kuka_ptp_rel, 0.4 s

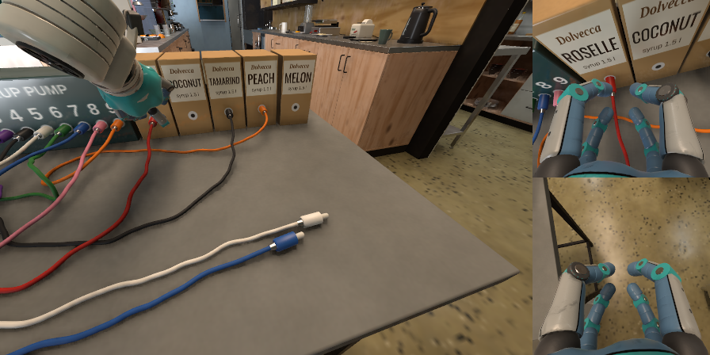R joints 115 106 -117 119 -95 45 -13, 469 -448 236, 59 6 -80, -49 -76 -42, 25, tips 0 -19 123, 19 0 123, 0 19 123, -19 0 123. L joints 84 53 -102 118 -153 84 59, 530 249 99, 76 28 -59, 56 -73 38, 32, tips 0 23 123, 23 0 123, 0 -23 123, -23 0 123. Torso joints 444. Base. Head 3 39. Camera 162 5 228, 77 4 -63, 5 -100 0

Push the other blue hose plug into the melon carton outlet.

R: PTP_REL {A1 -0.05, A2 -0.06, A3 -0.03, A4 -0.04, A5 -0.02, A6 -0.07, A7 0.02}
R: GRIP(25.1)
L: PTP_REL {A1 -0.03, A2 1.37, A3 0.13, A4 10.64, A5 -4.29, A6 -5.27, A7 -3.46}
L: GRIP(32.2)
